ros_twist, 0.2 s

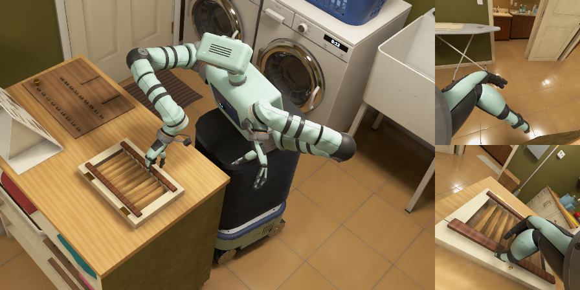R 524 105 68, -1 11 -99, 100 3 -1, 16, tips 13 19 105, 13 60 105, 6 37 62. L 370 398 255, 72 2 -69, 26 -93 25, 81, tips 13 10 103, 18 -89 104, 3 -89 105. Base. Camera 1101 1128 1505, -43 -52 -74, -83 55 10

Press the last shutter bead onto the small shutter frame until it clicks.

right_twist: {linear: {x: 0.030, y: -0.125, z: 0.001}, angular: {x: -0.30, y: -0.01, z: -0.48}}
right_gripper: {position: 0.017}
right_thumb: {thumb_x: 0.000, thumb_y: 0.000, thumb_z: 0.000}
right_index: {index_x: 0.000, index_y: 0.000, index_z: 0.000}
right_middle: {middle_x: 0.000, middle_y: 0.000, middle_z: 0.000}
left_twist: {linear: {x: 0.000, y: 0.000, z: 0.000}, angular: {x: 0.00, y: 0.00, z: 0.00}}
left_gripper: {position: 0.081}
left_thumb: {thumb_x: 0.000, thumb_y: 0.000, thumb_z: 0.000}
left_index: {index_x: 0.000, index_y: 0.000, index_z: 0.000}
left_middle: {middle_x: 0.000, middle_y: 0.000, middle_z: 0.000}
cmd_vel: {linear: {x: 0.000, y: 0.000}, angular: {z: 0.00}}
